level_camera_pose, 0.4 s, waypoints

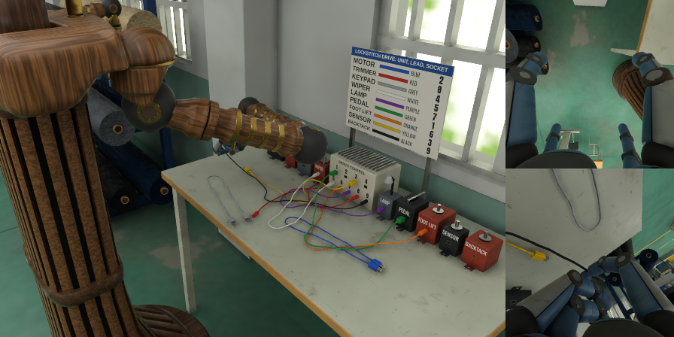R -131 734 1602, -39 81 44, -55 -58 60, 0, tips 0 33 125, 9 -1 163, -1 -29 69, -9 -1 163. L -581 477 1860, 0 100 0, 99 0 -14, 195, tips 0 110 179, 110 0 179, 0 -110 179, -110 0 179. Base. Camera 1640, -1 45 89, 100 2 0
R467684650461581544445442560000t500500500i500500500m500500500r500500500 L355619715500600500599500486195t500500500i500500500m500500500r500500500 B500500500

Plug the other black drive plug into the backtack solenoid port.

R485676633478581554469442575000t500501498i487500489m501503491r513500489 B500500501
